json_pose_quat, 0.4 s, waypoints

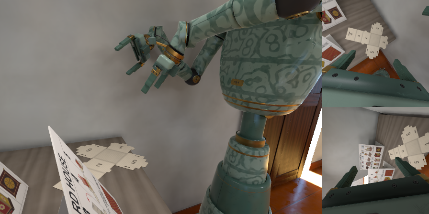R 533 -242 1183, 78 24 -58, -48 -36 -80, 110. L 472 -79 1102, 37 -37 -85, -70 -72 1, 110. Base. Camera 730 527 1205, -43 -87 -26, -90 43 7
{"right": {"position": [0.533, -0.242, 1.183], "rotation": [0.338, -0.766, 0.451, -0.308], "gripper": 0.110}, "left": {"position": [0.472, -0.079, 1.102], "rotation": [0.106, 0.892, -0.361, 0.248], "gripper": 0.110}, "base": [0.000, 0.000, 0.000]}

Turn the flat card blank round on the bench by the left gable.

{"right": {"position": [0.533, -0.243, 1.137], "gripper": 0.063}, "left": {"position": [0.471, -0.079, 1.056], "rotation": [0.108, 0.891, -0.364, 0.249], "gripper": 0.054}}
